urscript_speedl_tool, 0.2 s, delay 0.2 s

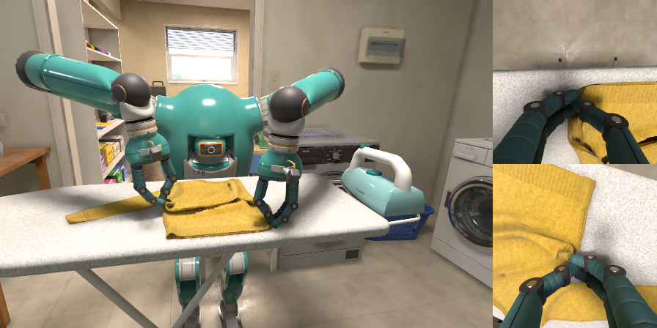R -187 249 572, 17 99 3, -81 16 -57, 0, tips 0 -3 144, 12 2 146, -12 5 147. L 62 269 526, -8 100 -1, -99 -8 -15, 0, tips 0 3 145, 12 -3 147, -12 -5 147. Camera 1165, 1 28 96, 100 -2 0

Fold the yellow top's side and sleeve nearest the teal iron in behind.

speedl(in_tool([-0.009, 0.000, -0.005, 0.00, 0.01, 0.05]), a=5) # right
rq_move(255) # right
set_thumb([0.000, 0.000, 0.000]) # right
set_index([0.000, 0.000, 0.000]) # right
set_middle([0.000, 0.000, 0.000]) # right
speedl(in_tool([0.003, 0.003, -0.030, 0.07, 0.01, 0.00]), a=5) # left
rq_move(255) # left
set_thumb([0.000, 0.000, 0.000]) # left
set_index([0.000, 0.000, 0.000]) # left
set_middle([0.000, 0.000, 0.000]) # left
